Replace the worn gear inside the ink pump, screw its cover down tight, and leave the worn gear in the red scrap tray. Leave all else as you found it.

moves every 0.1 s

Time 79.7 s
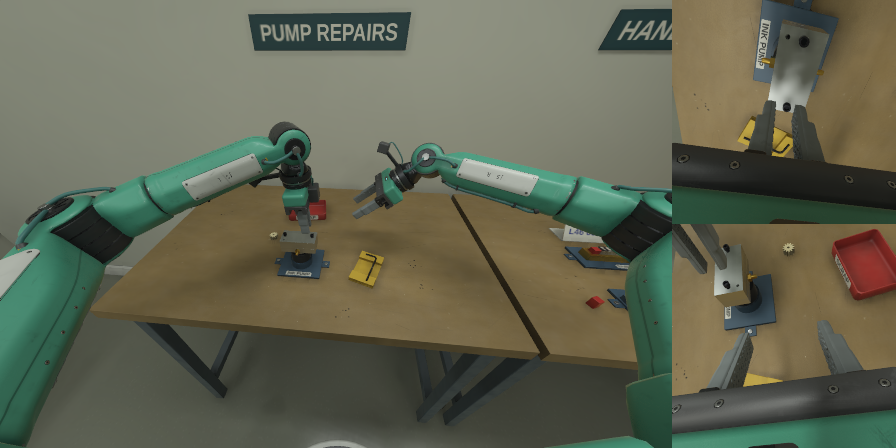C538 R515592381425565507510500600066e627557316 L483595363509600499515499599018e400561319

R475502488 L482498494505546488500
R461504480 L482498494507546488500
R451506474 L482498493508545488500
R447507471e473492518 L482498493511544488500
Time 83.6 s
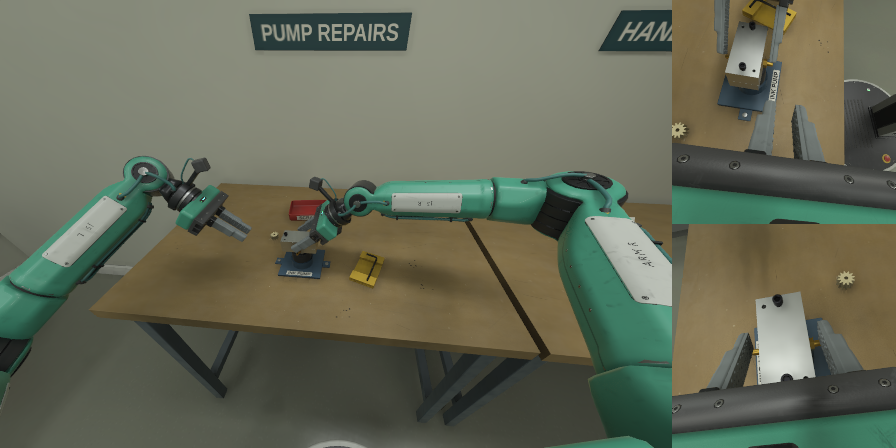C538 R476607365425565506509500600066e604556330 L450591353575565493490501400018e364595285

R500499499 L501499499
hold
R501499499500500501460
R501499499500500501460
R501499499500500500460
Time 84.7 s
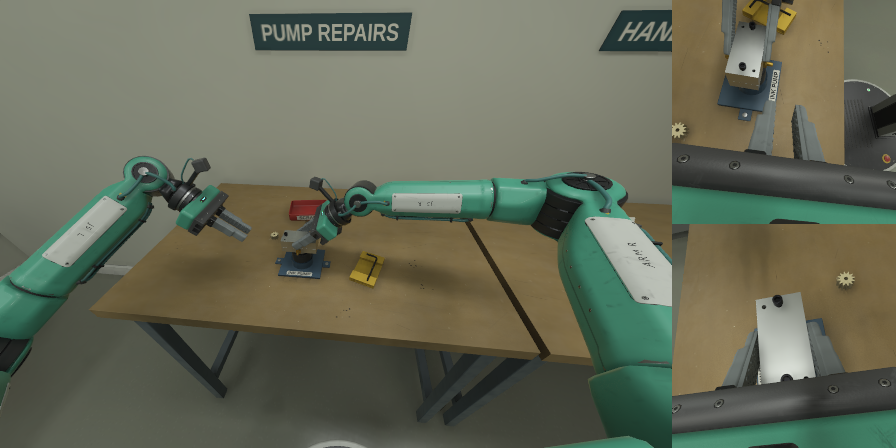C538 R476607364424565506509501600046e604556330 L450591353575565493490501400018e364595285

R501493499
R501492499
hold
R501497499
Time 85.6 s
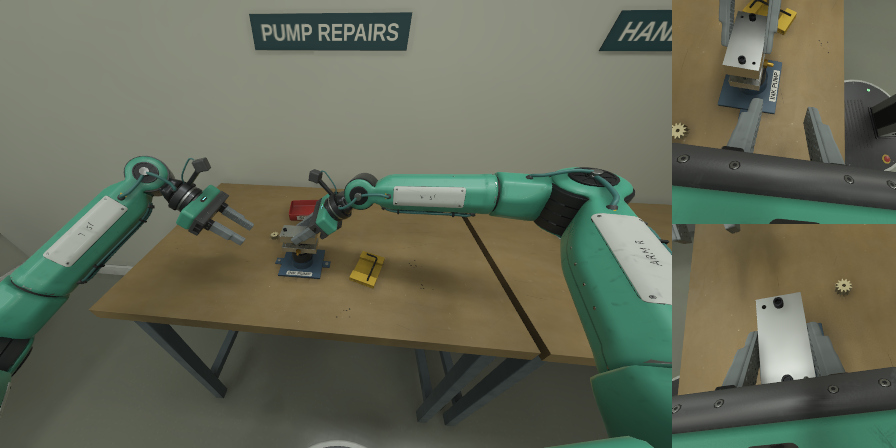C538 R476601364425565506509500600046e605554330 L451591353575565493490500400043e364595285

R506470492 L519503507
R518475478 L532507514
R530484462 L542509519
R538491453e540489475 L546510520
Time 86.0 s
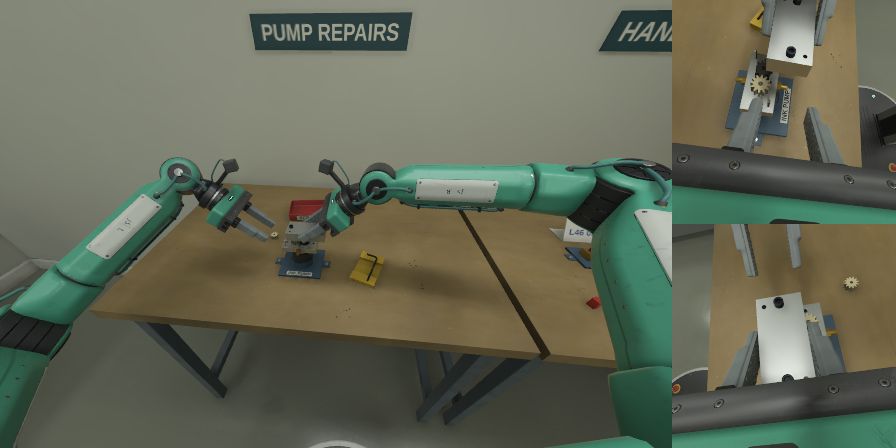C538 R484592354424565507509500600046e613548325 L465595359575565492490500401043e372597293

R540495451e541493472 L543508519
R538497452e538497471 L532506514
R534497456e534501472 L520504509
R524497467e526501478 L509502503
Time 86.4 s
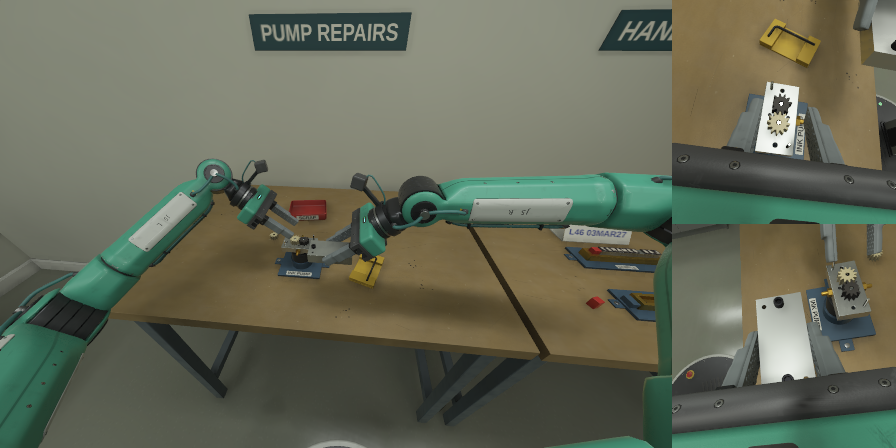C538 R499591336424565507509500600046e629546313 L476598365575566493490500401043e381598301

R515498479
R507500489
hold
hold
hold
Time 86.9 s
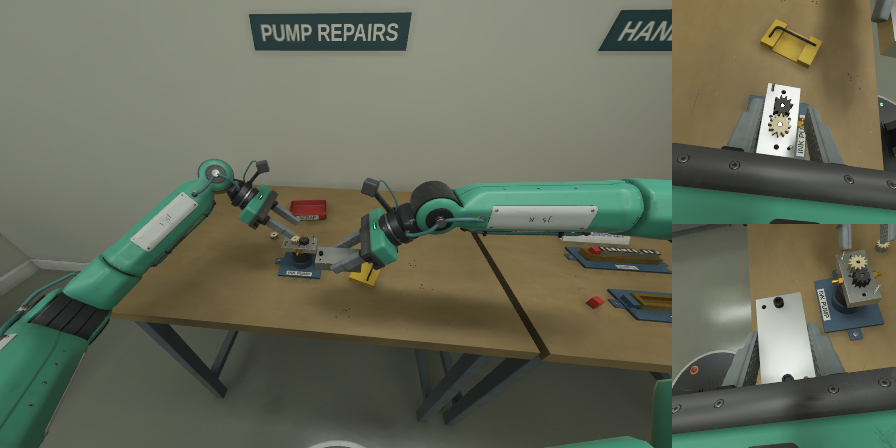C538 R502591332425565506509500600046e634546309 L476598365575566493490501400043e382598301

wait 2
R499498499 L499499499
hold
R499499499 L499499499
hold
R500499498
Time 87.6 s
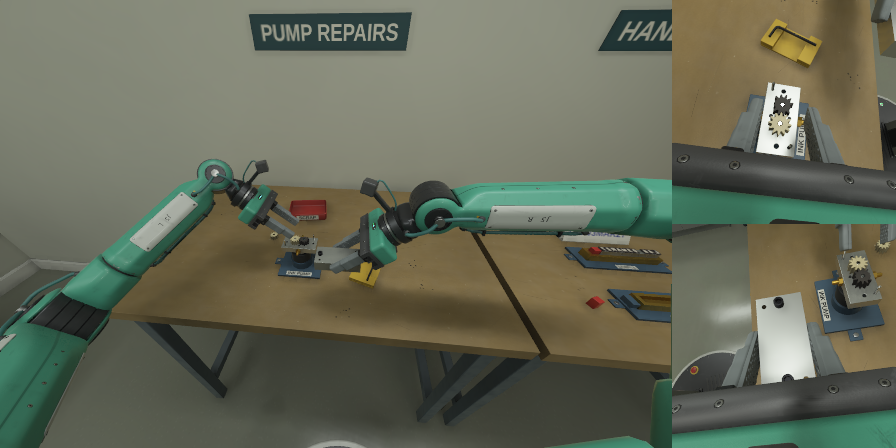C538 R501591332425565506509500600046e633546309 L476598365575565493490501400043e381598301

hold
L505502498
L514507497
L518512497
L515515498
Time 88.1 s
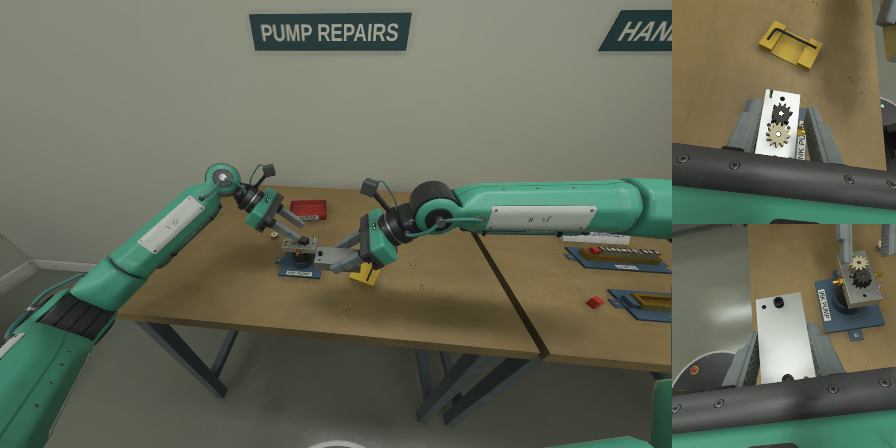C538 R501591332425565506509500600046e633546309 L481600365575565493490501401043e384600302

L508515499
L503514499500500499500
L500509499
hold
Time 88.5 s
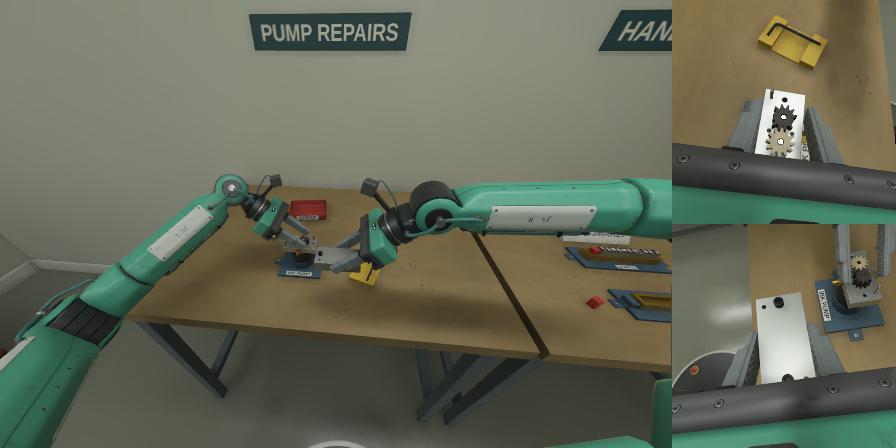C538 R501591332424565506509500600046e633546309 L483606365576565493490500401043e385603301

L500500499
hold
hold
L500499498500500500460
L500499498500500500460
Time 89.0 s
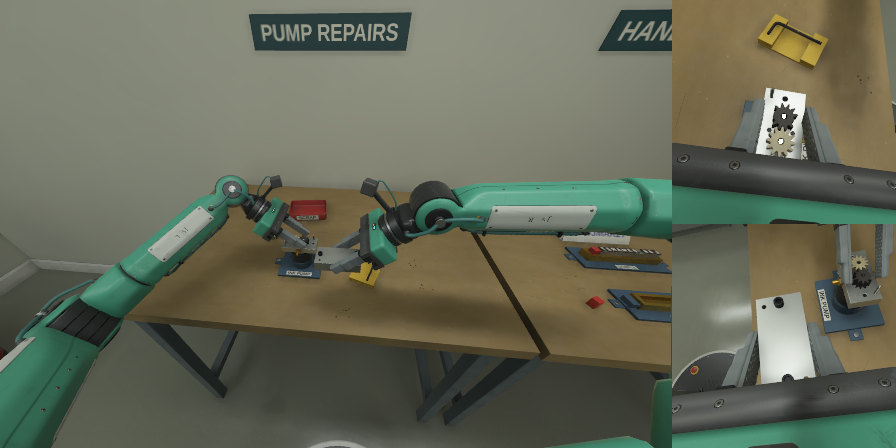C538 R501591332424565506509500600046e633546309 L483607364576565493490501401028e385603301

L499499499500500500472
L499499500
hold
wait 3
L499494499
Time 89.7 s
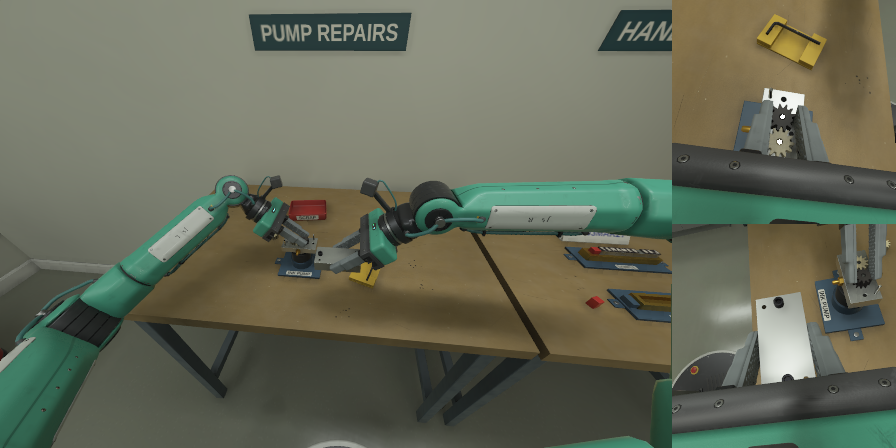C538 R501591332424565506509500600046e633546309 L483607364576565492490500401023e384603301

L500487499
L500478499
L500474502500499500500
L499478521500493502500
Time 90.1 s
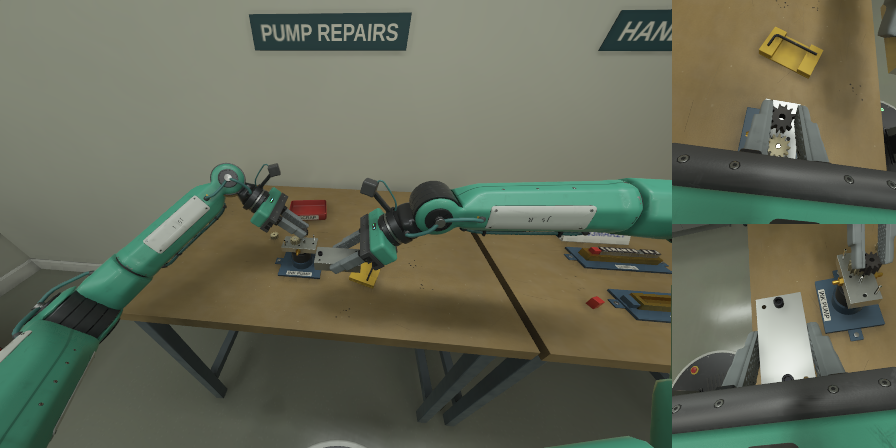C538 R501591332425565506509500600046e633546309 L483598366576565494492500400023e385600303

L499487542499486504500
L498498557499480505500
L498507564500477504500
L497512566501476503500
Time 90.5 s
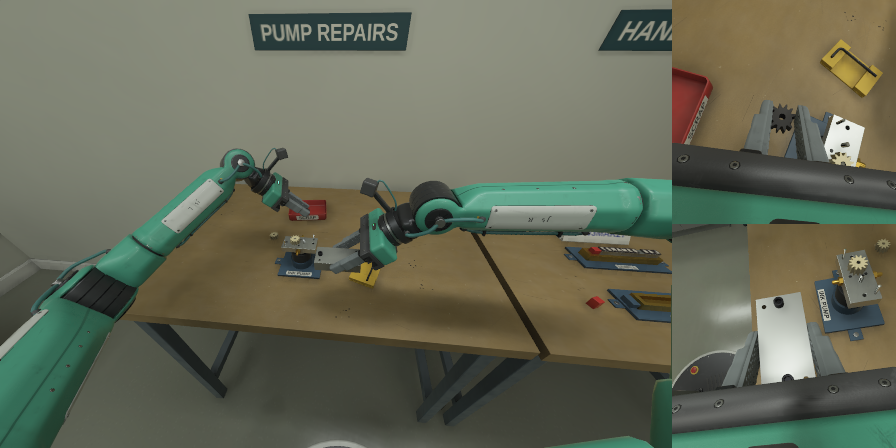C538 R501591332425565506509500600046e633546309 L482599390570570513519499402023e391593310

L497512565501476502500
L497511565502476501500
L497512565502476499500
L497515561503476498500
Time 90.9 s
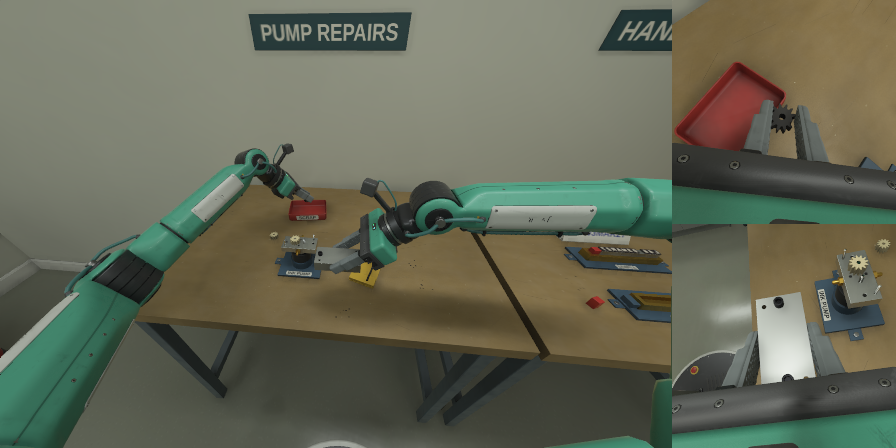C538 R501591332425565506509500600046e633546309 L482604417562570536550500414023e402589317

L497520554503476497500
L497524534504480496500
L498524514503486496500
L498516502502493498500
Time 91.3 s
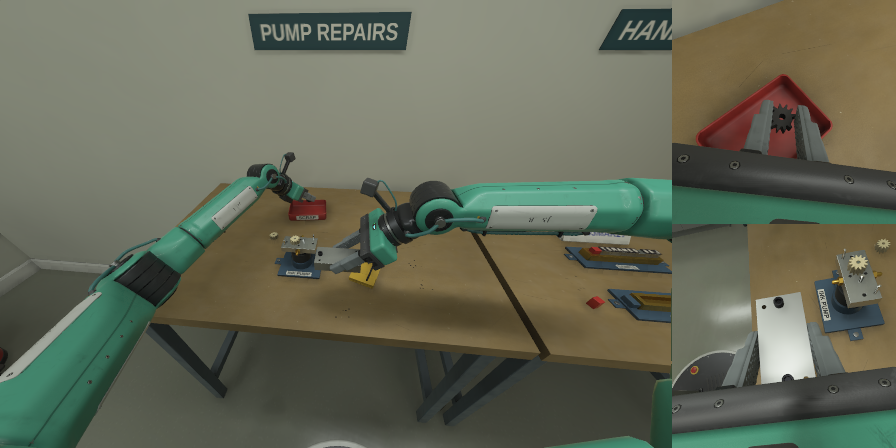C538 R501591332424565506509500600046e633546309 L481614429554565553570500429023e408592318

L499505499
hold
hold
L493509501
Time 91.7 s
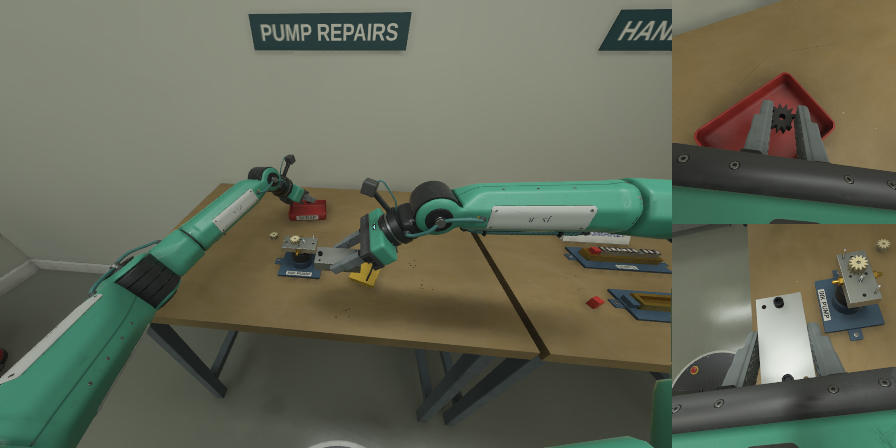C538 R501591332424565506509500600046e633546309 L481614429554565554570500429023e408593318

L488519502
L490525501
L496524499500499500500
L500518499
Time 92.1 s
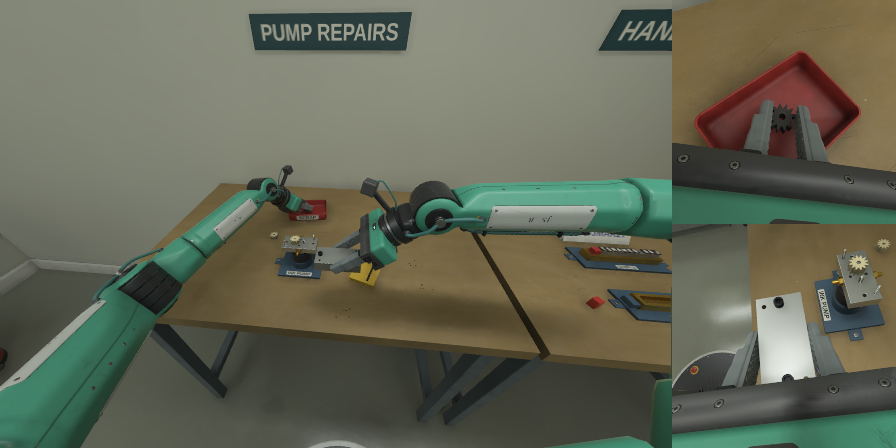C538 R501591332424565506509500600046e633546309 L478625430554565554571500429023e408597316

L500512499
hold
L499501498
hold
hold
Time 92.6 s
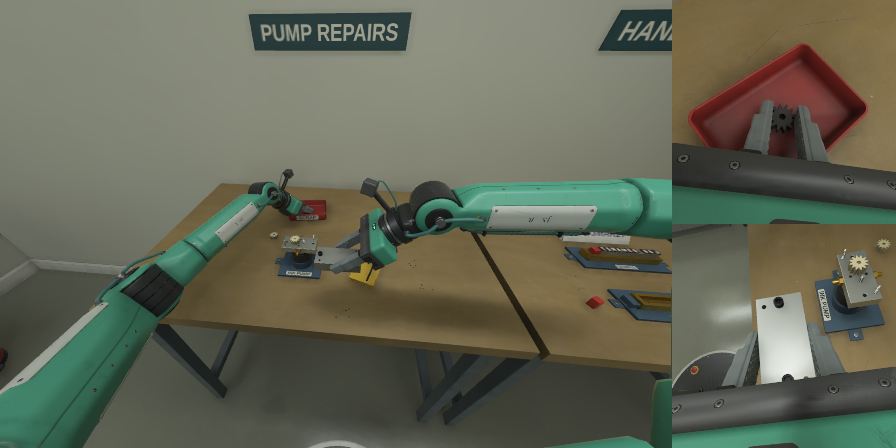C538 R501591332424565506509500600046e633546309 L478627430553565554571500429023e408598316

L500500499500500500519
hold
L500499499
hold
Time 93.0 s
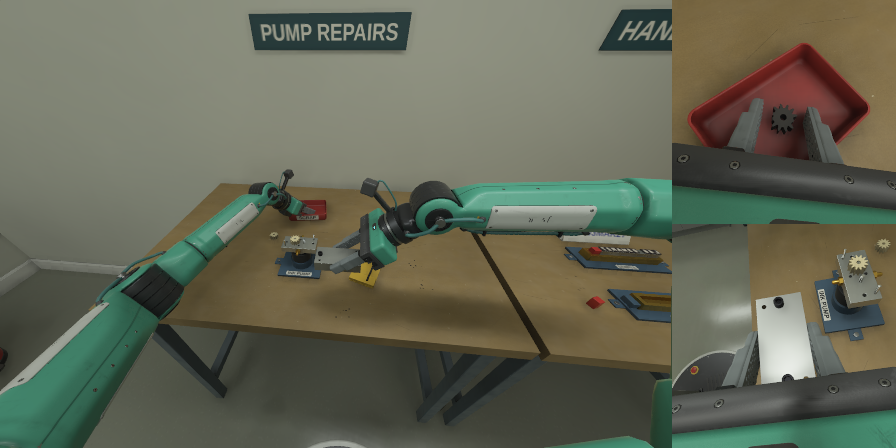C538 R501591332424565506509500600046e633546309 L478627430553565554571500429042e408599316

hold
hold
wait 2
L499486498
L498472497
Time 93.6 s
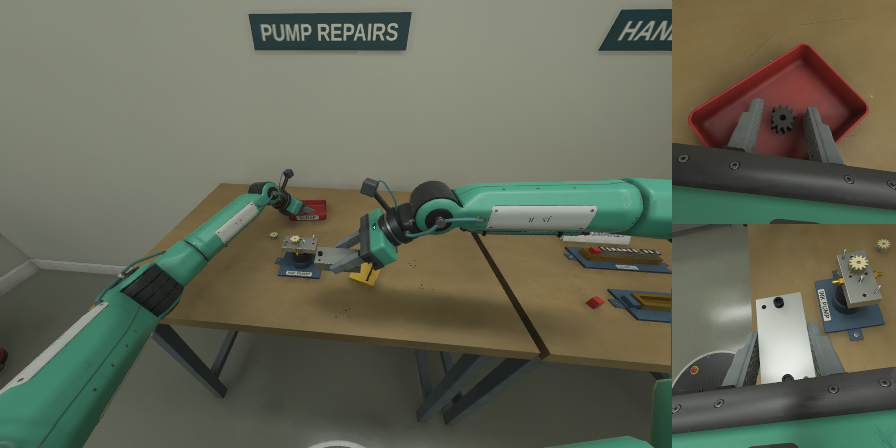C538 R501591332424565506509500600046e633546309 L478625430553565554571500429042e408598316

L495458493
L492457485499499500500
L481472470499496500500e469499487
L472494457499494500500
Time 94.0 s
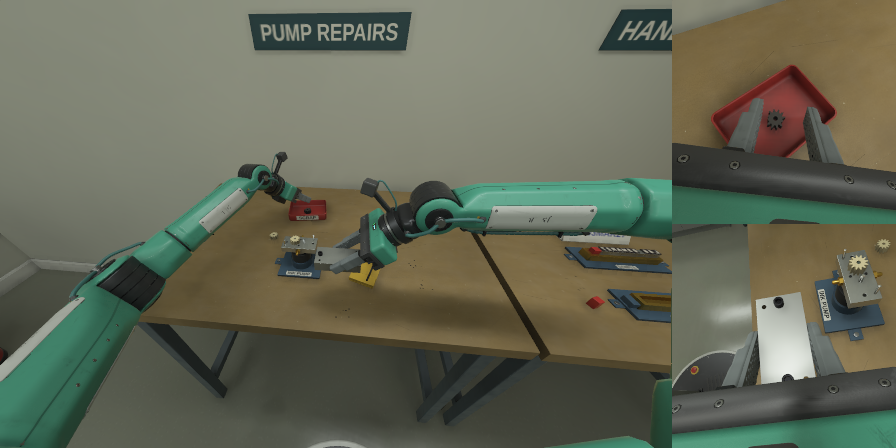C538 R501591332424565506509500600046e633546309 L474610424552566555573500431042e399593314

L467509450499493500500
L468512449499494501500
L470513450499494501500
L472511455499494500500
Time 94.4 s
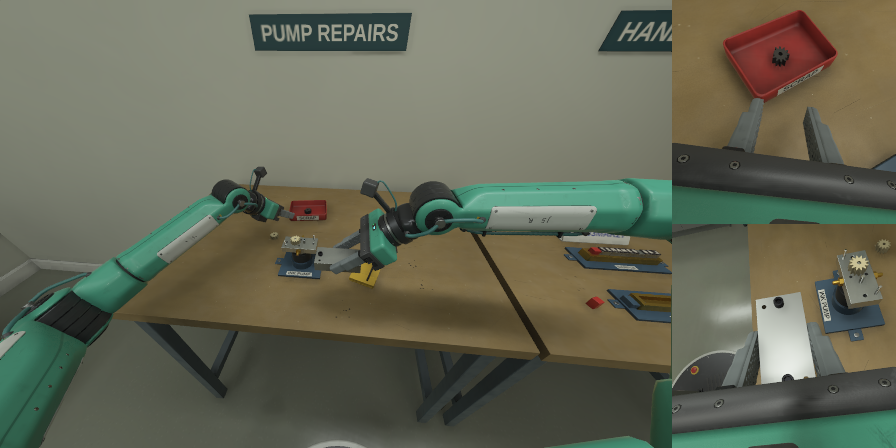C538 R501591332424565506509500600046e634546309 L461615404546566559579500439042e380599299

L479509466500496500500
L487506478500498500500
L495503489
hold
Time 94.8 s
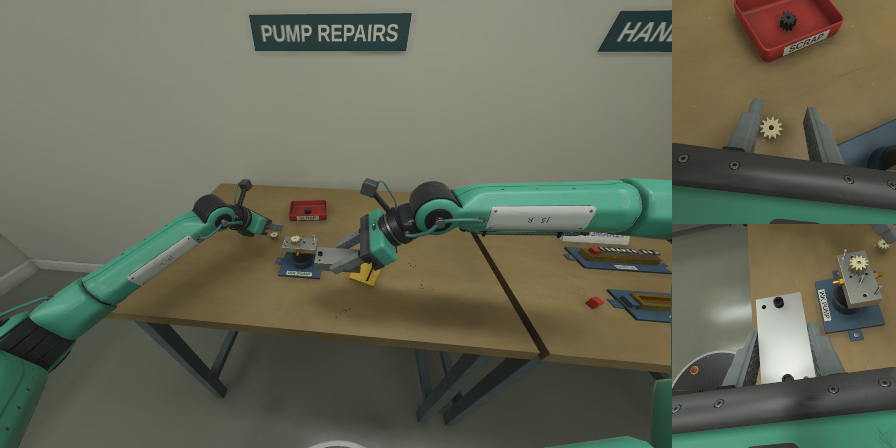C538 R501591332425565506509500600046e634546309 L455617394543566561582500442042e372601291

hold
hold
Re499505500 L497503500499493500500e503507503
L495507501499487500500
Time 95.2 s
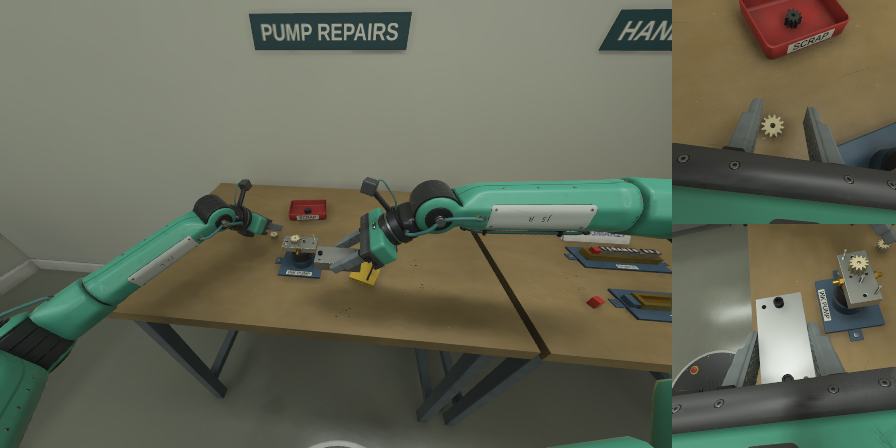C538 R501590332425565506509500600046e633545309 L454617395539567563585499447042e372600291

L494511502500484500500
L494512502500483500500
L496514500500488500500
L499513499
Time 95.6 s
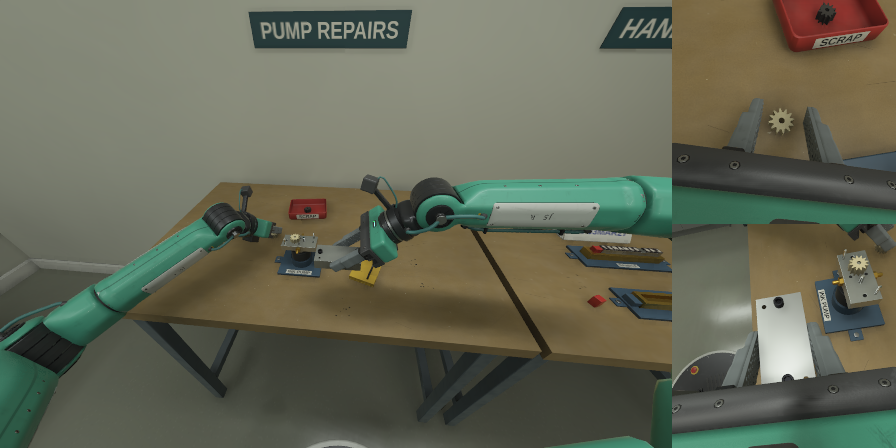C538 R501590332424565506509500600046e633545309 L452622395527567569594499465042e374605291

L499512499
L500511499
hold
L500502499
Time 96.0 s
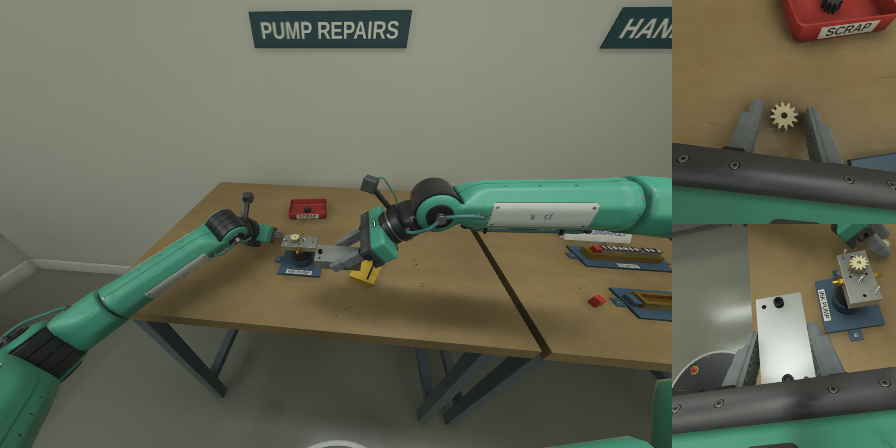C538 R501590332425565506509500600046e633545309 L452626395527567569593500465042e374607290

hold
hold
L500499499500499500460
L500499499500499500460
L500499499500500500467
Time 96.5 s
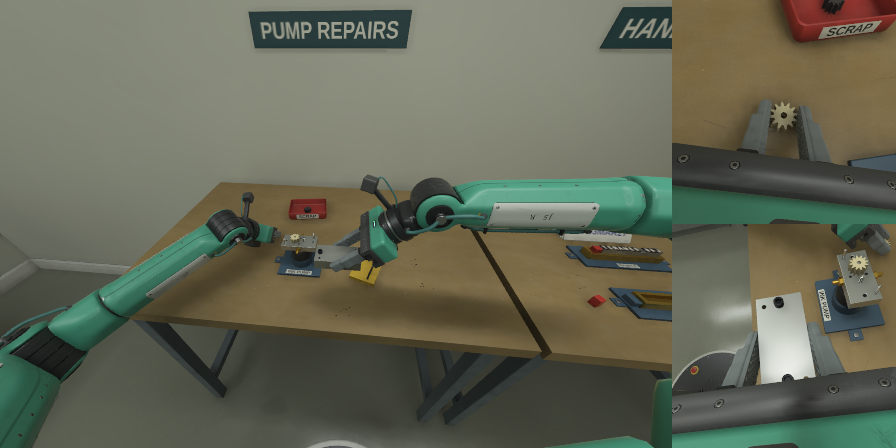C538 R501590332425565506509500600046e633545309 L452626395526567569594499465026e374607290

hold
hold
hold
L500486499
L501472499
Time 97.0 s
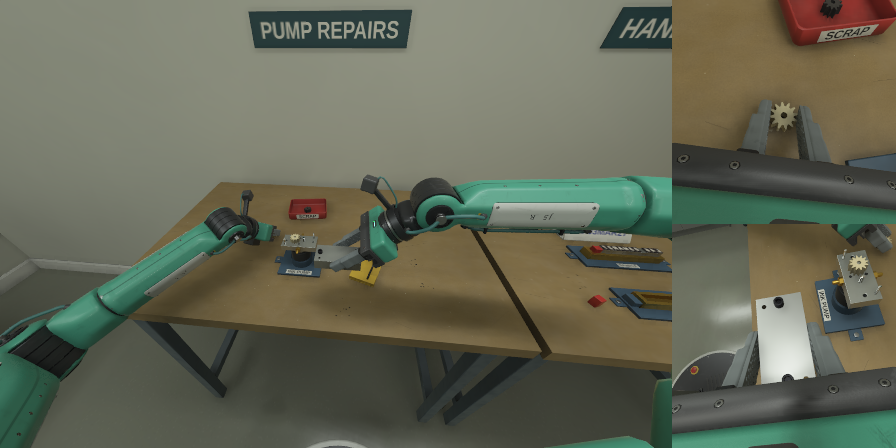C538 R501590332425565506509500600046e634545309 L452623395526567569594499465026e374606290

L504457496499504501500
L508451492497509503500
L515455484494519506500
L523466477492529507500
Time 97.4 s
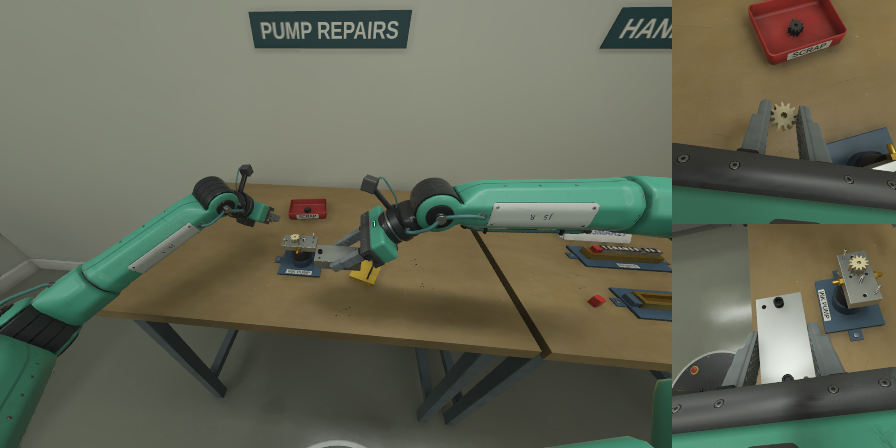C538 R501590332424565506509500600046e633545309 L456606391534573559585502448026e374597295

L527473474492535506500
L528476472493536503500
L529480471495537500500
L530483470497537498500
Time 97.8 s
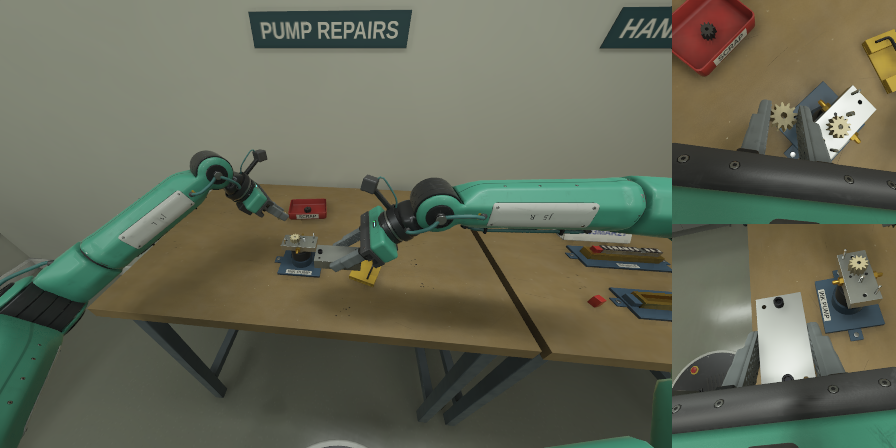C538 R501590332425565506509500600046e633545309 L468597380555578529548499412026e376589301

L531488469500537494500
L531492468501535491500
L529499470502532490500
L525504474503527490500
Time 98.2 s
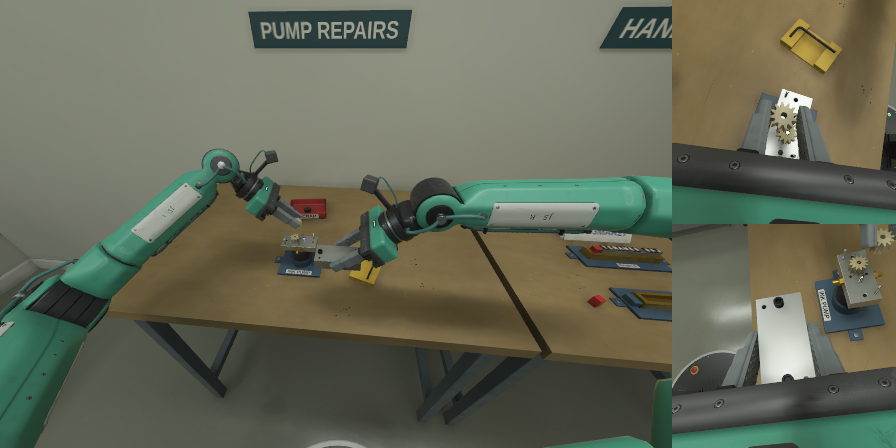C538 R501590332425565506509500600046e633545309 L480594367571570499501498400026e382593304

L516513483502517493500
L505517493
L500512498500501499500
L499505499
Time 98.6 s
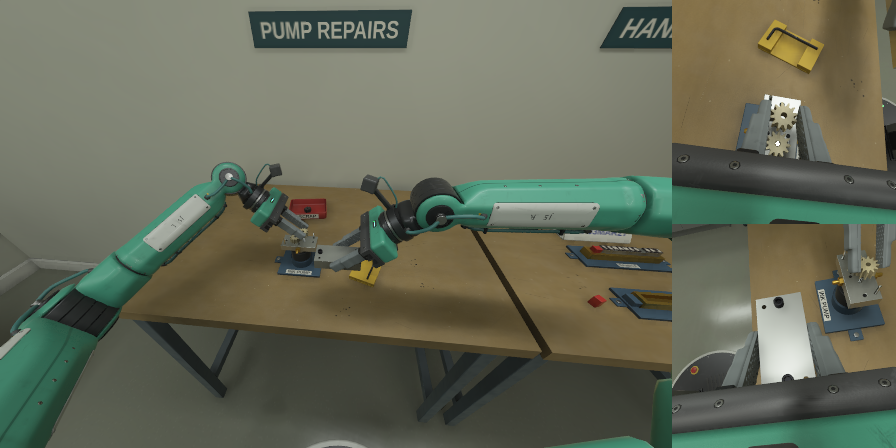C538 R501590332425565506509500600046e633545309 L483600364574567492490499400026e385598304

hold
hold
L500501499
L500503499
L500504499
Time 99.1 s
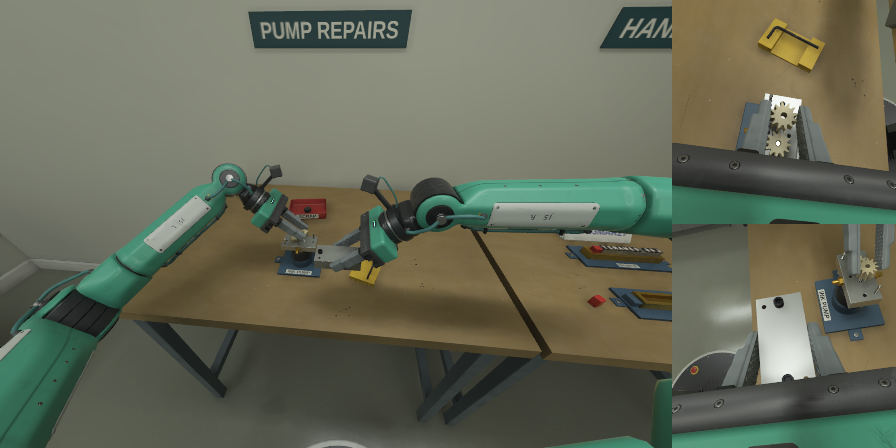C538 R501590332424565506509500600046e633545309 L483601364574567493491499400026e385599303

L500504499501499500500
L500504499
L500503499
hold
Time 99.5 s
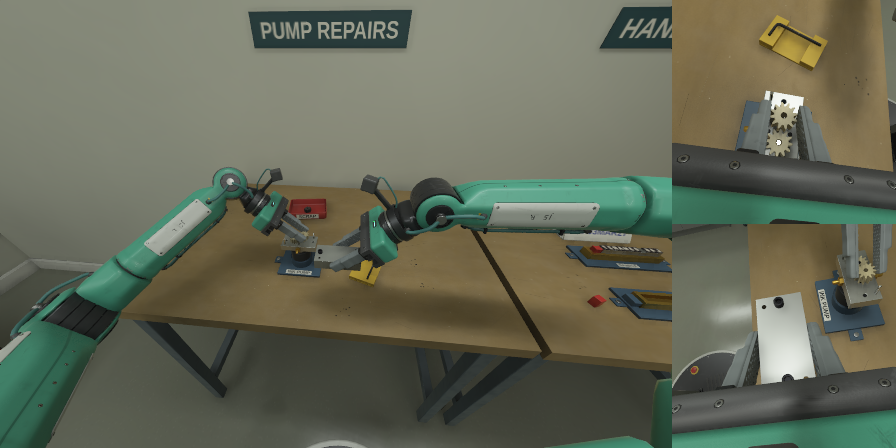C538 R501590332424565506509500600046e633545309 L483603365574567494492500400026e384600303

hold
hold
L500502499
L500505499
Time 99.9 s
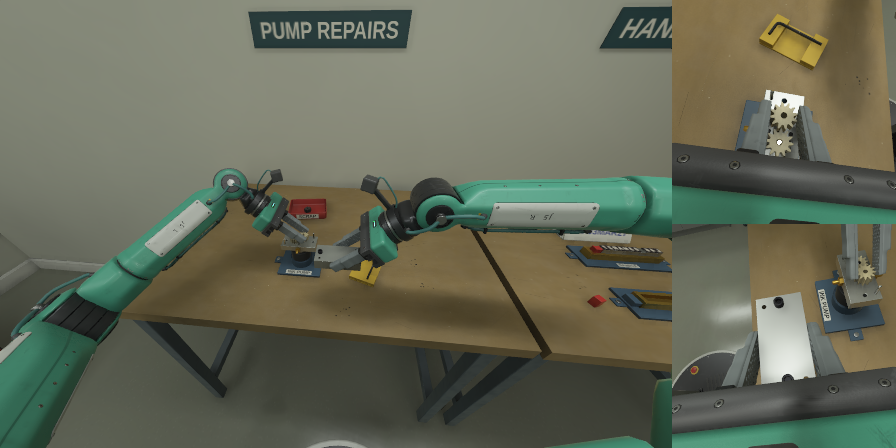C538 R501590332424565506509500600046e633545309 L483604365574567494491500400026e384600303

L500507499
L500506499
hold
hold
L500501499500500501514
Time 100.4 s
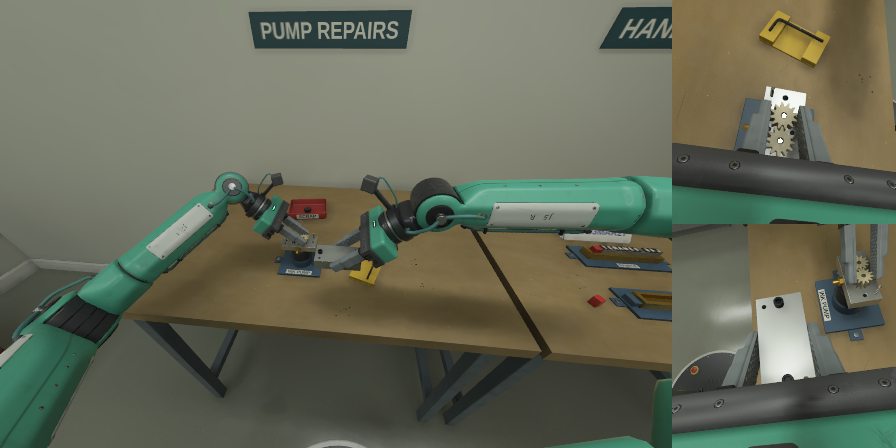C538 R501590332424565506509500600046e633545309 L483605365574567494492500400026e384601302

hold
hold
hold
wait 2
R493499508 L497488499
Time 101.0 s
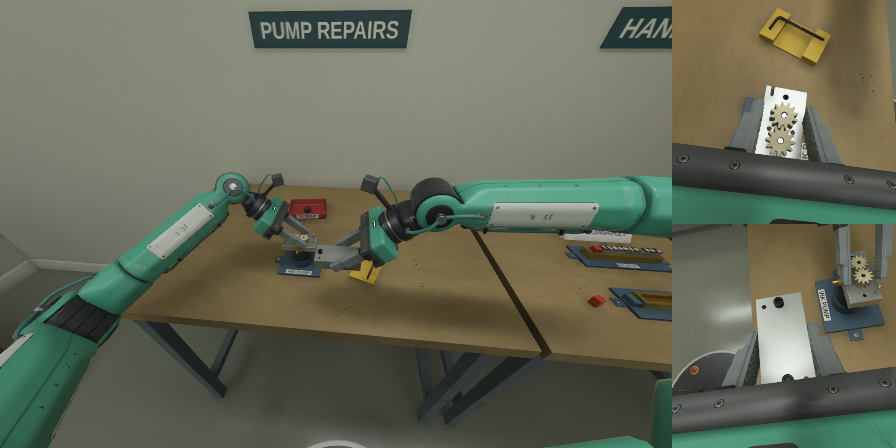C538 R501590332424565506509500600046e633545309 L483606365574567494492500400040e384601302

R485500518 L492476499
R474501531 L481469496
R467502540 L470471490500501499500
R462501545e458504531 L458477484
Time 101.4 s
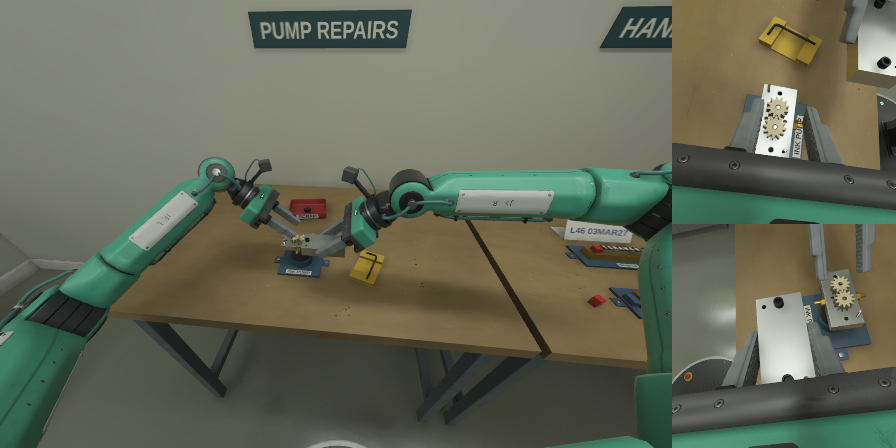C538 R492591344425565506508501600046e623546318 L476595363574567494491500400040e380596301

R462502546e456505529 L451486479
R464504543 L450490478500500499500
R469509537 L455491479
R482515523 L467493485500501499500
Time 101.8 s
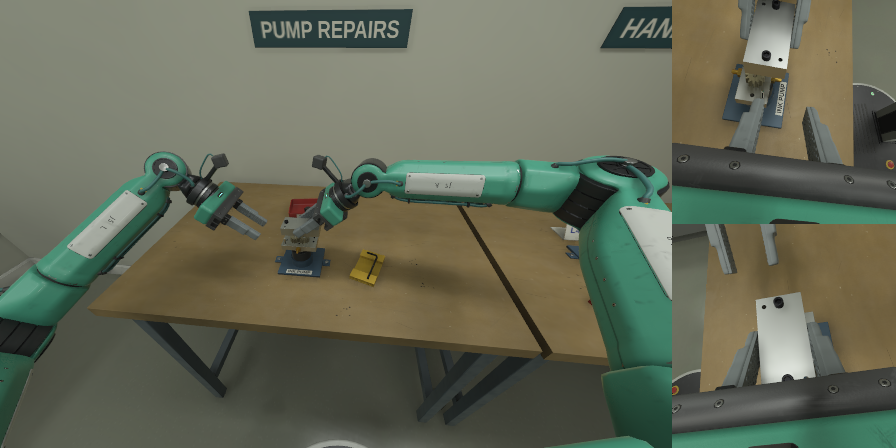C538 R477593362425566506508501600046e607549328 L456590355575566494491500400040e367594289

R494519510 L479496490
R501513501 L491497494
L498498497
hold
